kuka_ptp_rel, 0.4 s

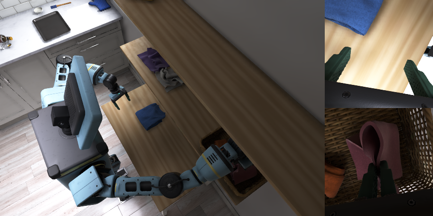R joints 115 39 -85 39 72 -98 1, 600 -518 1257, 22 -24 -95, -10 -97 22, 7. L joints 74 76 -87 128 83 -57 -25, 325 263 954, 10 -39 -92, -97 -26 0, 90. Torso joints 517. Base. Camera 158 -553 2236, 26 43 -87, 85 -53 -1

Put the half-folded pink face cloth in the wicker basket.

R: PTP_REL {A1 -0.67, A2 0.42, A3 -4.22, A4 5.22, A5 0.95, A6 0.04, A7 4.93}
R: GRIP(5.4)
